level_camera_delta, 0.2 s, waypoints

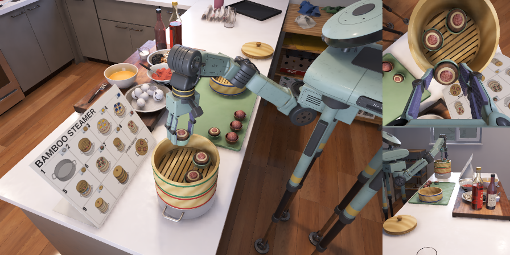R -30 568 579, -6 100 -8, -83 -9 -55, 57. Base. Camera 809, 0 68 73, 100 0 0

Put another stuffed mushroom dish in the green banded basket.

R491533487507500496493
